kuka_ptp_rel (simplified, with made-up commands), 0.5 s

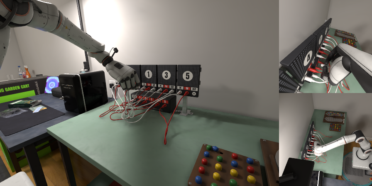R joints -24 24 85 -70 89 111, 707 94 902, 39 1 -92, -3 -100 -3, 0, tips 25 53 155, 26 79 157, 9 64 89, -14 61 79, -31 60 72. Torso joints 328. Base. Camera 131 -386 1097, 77 58 -28, 59 -81 -6

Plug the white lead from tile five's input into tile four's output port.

PTP_REL {A1 0.44, A2 1.51, A3 -1.81, A4 0.04, A5 -0.11, A6 -0.47}
SET_thumb({thumb_x -0.9, thumb_y -4.8, thumb_z 2.1})
SET_index({index_x -0.2, index_y 3.9, index_z 2.2})
